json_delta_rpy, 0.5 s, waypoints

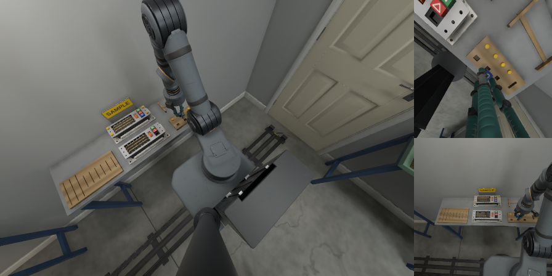R 461 -59 99, 0 -1 -100, 100 1 0, 30. Base. Camera -13 130 799, 32 -27 -91, -64 -77 0

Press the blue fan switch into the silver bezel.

{"arm": {"position": {"x": 0.3, "y": 133.8, "z": -0.2}, "rotation": {"roll": 0.7, "pitch": 0.2, "yaw": 0.0}, "grip": 0.00}}
